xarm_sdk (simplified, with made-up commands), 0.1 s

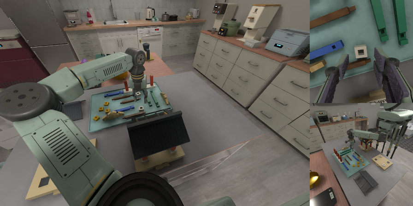R 720 -88 893, 0 0 -100, -29 -96 0, 46. Base. Camera 234 -25 1331, 68 -21 -70, -30 -95 0
arm.set_servo_cartesian([720.0, -88.4, 893.4, -180.0, -0.2, -16.9])
arm.set_gripper_position(326)
base.move(0.0, 0.0, 0.0)

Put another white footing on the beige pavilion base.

arm.set_servo_cartesian([714.6, -85.7, 885.4, -180.0, -0.2, -10.4])
